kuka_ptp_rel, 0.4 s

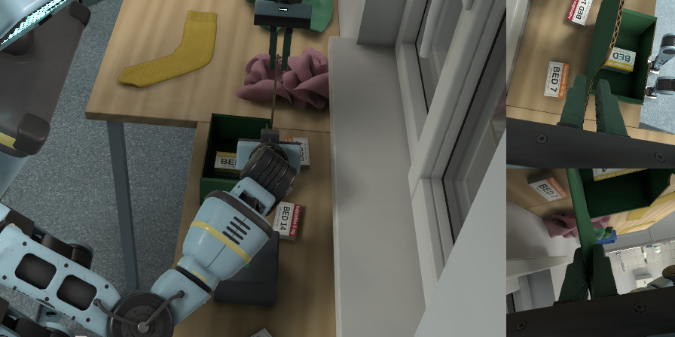R joints 91 17 -53 89 90 -61 145, 550 82 163, 2 87 -50, -100 2 -1, 7. L joints 116 53 -68 86 115 -88 -55, 561 248 224, -1 -57 -82, -100 2 -1, 13. Torso joints 341. Base. Camera 499 -869 1070, 2 70 -72, 100 4 6

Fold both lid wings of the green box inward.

R: PTP_REL {A1 0.07, A2 0.03, A3 0.01, A4 0.17, A5 -0.07, A6 -0.02, A7 0.18}
R: GRIP(0.0)
L: PTP_REL {A1 -2.90, A2 0.49, A3 -2.20, A4 -8.91, A5 -0.26, A6 0.15, A7 -11.11}
